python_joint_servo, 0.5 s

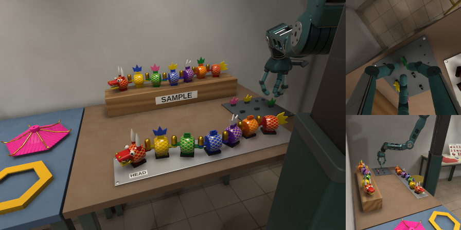R joints -1 13 77 -26 -57 -138, 512 -30 854, 0 -1 -100, -84 54 -1, 24, tips 0 -20 153, 17 10 152, -18 10 152. Torso joints 812. Base. Camera -329 230 1187, 86 18 -47, 18 -98 -5
arm.servo_j([-0.026, 0.226, 1.337, -0.452, -1.002, -2.404])
arm.gripper.move(0.024)
arm.move_thumb(0.000, -0.020, 0.153)
arm.move_index(0.017, 0.010, 0.152)
arm.move_middle(-0.018, 0.010, 0.152)
torso.move(0.812)
base.move(0.000, 0.000, 0.000)

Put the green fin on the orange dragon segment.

arm.servo_j([-0.019, 0.234, 1.237, -0.469, -0.914, -2.361])
arm.move_thumb(0.000, -0.020, 0.152)
